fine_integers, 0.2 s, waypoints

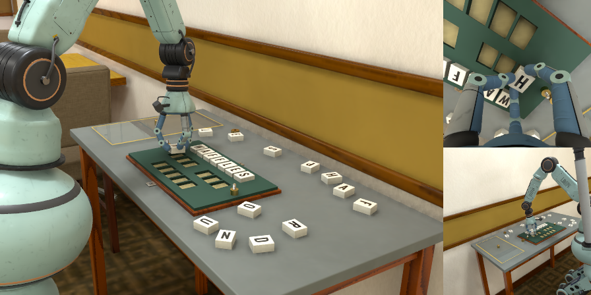R 377 41 44, -12 -11 -99, 23 96 -13, 27, tips 0 -12 140, 25 7 145, -25 7 145. Base. Camera -435 -941 498, 66 67 -34, 71 -71 0
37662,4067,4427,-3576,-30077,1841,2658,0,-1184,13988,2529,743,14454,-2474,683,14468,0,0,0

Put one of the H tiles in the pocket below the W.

37803,3926,4227,-3211,-30395,-74,1170,0,112,13289,-1677,-555,11654,1713,-548,11664,18,23,-5
